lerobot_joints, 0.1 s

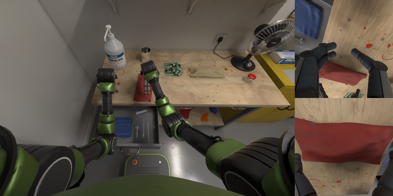R joints -23 30 82 -12 -74 -159, 663 8 954, -1 5 -100, -100 -3 0, 126, tips 0 -102 128, 12 102 129, -12 102 129. L joints -3 13 116 -14 -87 -164, 578 231 1005, 8 3 -100, 95 31 8, 33, tips 0 26 145, 12 -25 146, -12 -25 146. Torso joints 647. Base. Head 0 58. Camera 103 1 1638, 53 0 -85, 0 -100 0
{"right_j1.pos": -22.9, "right_j2.pos": 30.4, "right_j3.pos": 81.6, "right_j4.pos": -11.8, "right_j5.pos": -73.8, "right_j6.pos": -158.7, "right_grip.pos": 100, "right_thumb_x.pos": 0.0, "right_thumb_y.pos": -101.6, "right_thumb_z.pos": 127.8, "right_index_x.pos": 11.5, "right_index_y.pos": 101.5, "right_index_z.pos": 129.1, "right_middle_x.pos": -11.5, "right_middle_y.pos": 101.7, "right_middle_z.pos": 129.0, "left_j1.pos": -2.5, "left_j2.pos": 13.4, "left_j3.pos": 116.5, "left_j4.pos": -14.5, "left_j5.pos": -86.9, "left_j6.pos": -164.2, "left_grip.pos": 27, "left_thumb_x.pos": 0.0, "left_thumb_y.pos": 25.8, "left_thumb_z.pos": 145.3, "left_index_x.pos": 11.5, "left_index_y.pos": -24.8, "left_index_z.pos": 146.3, "left_middle_x.pos": -11.5, "left_middle_y.pos": -24.7, "left_middle_z.pos": 146.4, "t1.pos": 647.3, "forward.pos": 0.0, "left.pos": 0.0, "turn_left.pos": 0.0, "pan.pos": 0.0, "tilt.pos": 58.0}

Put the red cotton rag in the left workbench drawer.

{"right_j1.pos": -20.4, "right_j2.pos": 29.5, "right_j3.pos": 87.4, "right_j4.pos": -9.4, "right_j5.pos": -77.8, "right_j6.pos": -159.5, "right_grip.pos": 100, "right_thumb_x.pos": 0.0, "right_thumb_y.pos": -102.6, "right_thumb_z.pos": 126.1, "right_index_x.pos": 11.5, "right_index_y.pos": 102.7, "right_index_z.pos": 128.0, "right_middle_x.pos": -11.5, "right_middle_y.pos": 102.8, "right_middle_z.pos": 127.9, "left_j1.pos": -2.5, "left_j2.pos": 13.4, "left_j3.pos": 116.5, "left_j4.pos": -14.5, "left_j5.pos": -86.8, "left_j6.pos": -164.2, "left_grip.pos": 27, "left_thumb_x.pos": 0.0, "left_thumb_y.pos": 25.9, "left_thumb_z.pos": 145.2, "left_index_x.pos": 11.5, "left_index_y.pos": -24.8, "left_index_z.pos": 146.3, "left_middle_x.pos": -11.5, "left_middle_y.pos": -24.9, "left_middle_z.pos": 146.4, "t1.pos": 647.3, "forward.pos": 0.0, "left.pos": 0.1, "turn_left.pos": 0.0, "pan.pos": 0.0, "tilt.pos": 58.0}
